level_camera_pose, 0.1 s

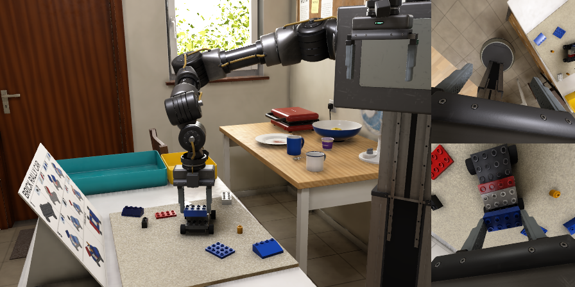R -69 471 1085, 0 100 0, 100 0 -6, 62. L 347 95 906, 0 100 0, -82 0 57, 110. Base. Camera 560, -1 25 97, 100 3 0
R483618521500600500600500494062 L587524477500600500418500557110 B500500500

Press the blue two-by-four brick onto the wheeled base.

R483621521500600500600500495053 L587524476
